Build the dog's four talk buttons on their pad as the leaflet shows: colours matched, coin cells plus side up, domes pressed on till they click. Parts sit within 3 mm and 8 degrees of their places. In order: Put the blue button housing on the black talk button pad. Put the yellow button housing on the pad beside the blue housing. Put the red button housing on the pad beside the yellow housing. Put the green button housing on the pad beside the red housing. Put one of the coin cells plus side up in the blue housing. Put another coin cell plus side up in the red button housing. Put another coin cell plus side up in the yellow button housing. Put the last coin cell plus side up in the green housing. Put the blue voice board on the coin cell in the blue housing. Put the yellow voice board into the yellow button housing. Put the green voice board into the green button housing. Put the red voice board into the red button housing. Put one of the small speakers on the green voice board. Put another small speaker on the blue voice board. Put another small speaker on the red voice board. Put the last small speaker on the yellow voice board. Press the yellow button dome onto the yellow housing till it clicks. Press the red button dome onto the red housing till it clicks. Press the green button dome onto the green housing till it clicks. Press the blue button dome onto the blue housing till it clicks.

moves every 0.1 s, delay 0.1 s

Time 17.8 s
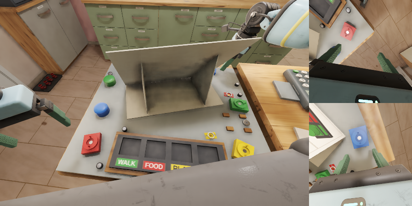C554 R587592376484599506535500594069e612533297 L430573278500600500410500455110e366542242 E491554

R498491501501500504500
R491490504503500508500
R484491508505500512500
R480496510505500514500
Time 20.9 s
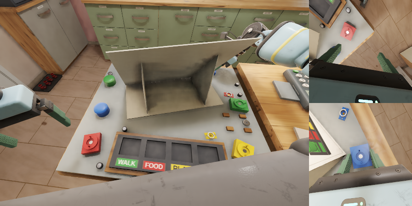C554 R576602381453586517534501594054e613545296 L430573278500600500410500455110e366542242 E491554

R503489497500498500500
R511483490500495500500
R521481482500492500500
R529480475500490500500
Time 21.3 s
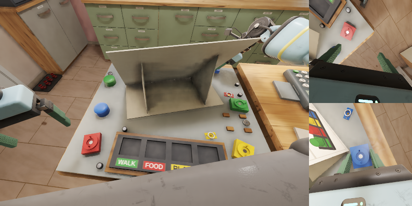C554 R581595377452586514527500596054e618542293 L430573278500600500410500455110e366542242 E491554

R533479471500489500500
R534480471500488500500e521491480
R532482472500488500500e517490484
R528485476499490500500
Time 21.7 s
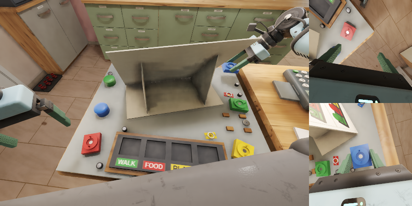C554 R595587364450586506510499599054e627539284 L430573278500600500410500455110e366542242 E491554

R523488481499492500500
R516492486499495500500
R509495492500497500500
R504497496
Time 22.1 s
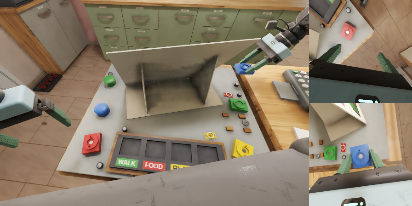C554 R603583358450586501502500600054e631538281 L430573278500600500410500455110e366542242 E491554

R501499499
hold
hold
hold
R500495500 L500496500
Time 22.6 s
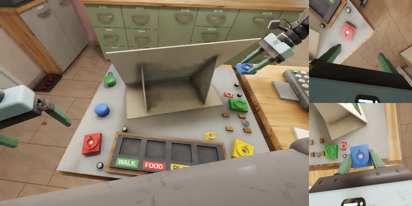C554 R603583358450586501502500600054e631538280 L430573278500600500410500455110e366542242 E491554

R500488500e499498501 L500489500e503500503
R500480501501500500500e498493501 L500482500501500500500e504498503
R500475501e497487500 L500477500e505491503
R500473500e496485501 L500474500e505488504
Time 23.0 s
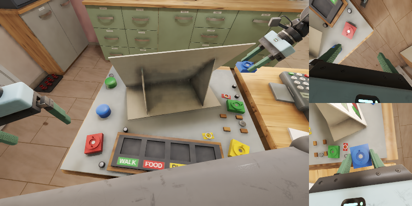C554 R603581360449586502501499600054e630541282 L430572280500600501410501456110e367546245 E491554

R500475500e496485500 L500475500e505486502
R500477500501500500500e496483500 L500477500501500501500e504484500
R500478500e496480499 L500478500e503482497
R500477500e495478500 L499477499e503480496
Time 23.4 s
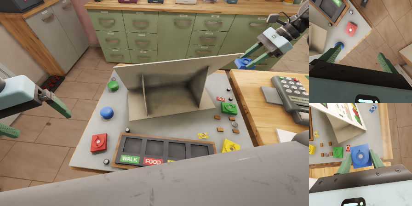C554 R602581364449586502501498600054e627544287 L429572284500600502410500456110e368550250 E491554

R499477500e494479500 L500478499e503481496
R500479500e493480500 L500480500e504482495
R501480500e492479500 L500481500e504481493
R500481500e490478500 L500481500e504481492
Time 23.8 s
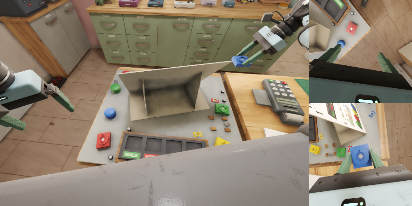C554 R601582371449586502501498600054e623545293 L428573291500600502410501456110e369552254 E491554

R500483500e488478501 L500481500e505482492
R500486500e484480502 L500485500e506484491
R500495500499500499500e481483503 L500493501499500500500e505488489
R500504500498500499500 L500500501498500499500e503496494
